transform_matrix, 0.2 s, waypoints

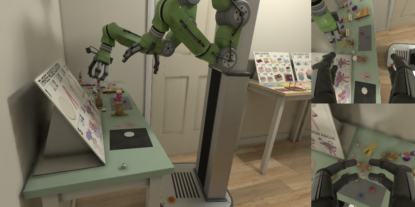R 566 12 149, 34 22 -92, 54 -84 0, 24, tips 18 -20 131, 18 20 131, -18 19 131, -18 -19 131. L 336 124 253, 38 -44 -82, -93 -16 -34, 126, tips 18 74 147, 18 -74 147, -18 -74 147, -18 74 147. Base. Camera 336 1015 378, -8 -94 -33, -100 7 4
right matrix: 0.768 0.544 0.336 0.566 0.498 -0.839 0.221 0.012 0.402 -0.002 -0.915 0.149; gripper: 0.024; thumb: 0.018 -0.020 0.131; index: 0.018 0.020 0.131; middle: -0.018 0.019 0.131; ring: -0.018 -0.019 0.131
left matrix: -0.018 -0.927 0.376 0.336 -0.883 -0.162 -0.441 0.124 0.469 -0.340 -0.815 0.253; gripper: 0.126; thumb: 0.018 0.074 0.147; index: 0.018 -0.074 0.147; middle: -0.018 -0.074 0.147; ring: -0.018 0.074 0.147
base: 0.000 0.000 0.000

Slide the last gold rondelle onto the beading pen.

right matrix: 0.768 0.544 0.336 0.565 0.498 -0.839 0.221 0.012 0.402 -0.002 -0.915 0.174; gripper: 0.022; thumb: 0.018 -0.019 0.131; index: 0.018 0.019 0.131
left matrix: -0.019 -0.926 0.376 0.336 -0.883 -0.161 -0.441 0.124 0.469 -0.340 -0.815 0.252
